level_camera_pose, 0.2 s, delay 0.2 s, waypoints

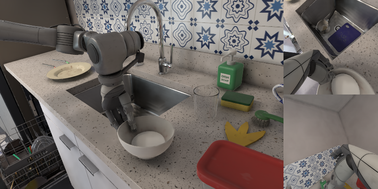R -226 -73 487, 54 41 74, 83 -42 -38, 104, tips 9 -10 133, 25 112 135, 7 113 135, -11 113 131. L -67 362 482, 38 79 -48, 49 -61 -62, 0, tips 18 -46 133, 24 -60 135, 7 -60 135, -11 -54 131. Camera 1345, -5 47 88, 99 11 0
R444482372554541574583458462104t500500500i500500500m500500500r500500500 L483591370538579452549439438000t500500500i500500500m500500500r500500500

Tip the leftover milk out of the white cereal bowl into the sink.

R443482372554541574583458462104 L481584373539578451548438438000t504467481i497523489m499510495r500502499
